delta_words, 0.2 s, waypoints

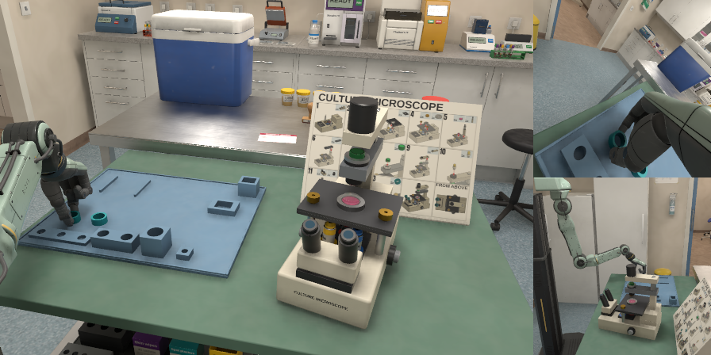R -446 532 844, 10 99 1, -14 0 99, 17, tips 20 30 149, 21 79 150, 8 52 88, -13 49 78. Camera 561, 1 45 89, 100 -3 0

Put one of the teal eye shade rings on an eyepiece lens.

R up 6 close 15t501510498i501491498m501500496r500500496
